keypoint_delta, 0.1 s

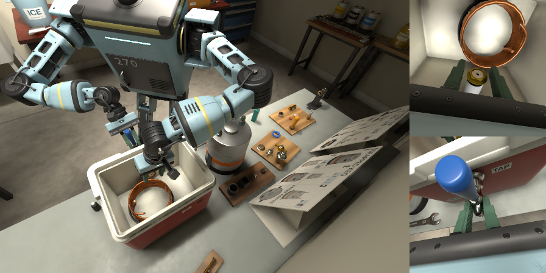R -229 626 471, 45 73 -51, -83 12 -55, 20. L -139 619 343, -17 99 2, -83 -14 -54, 45. Base. Camera 1542, 4 76 65, 100 -6 0

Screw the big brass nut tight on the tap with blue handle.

R530503519428506451462487474 L462502473575519550571470550 B500500500
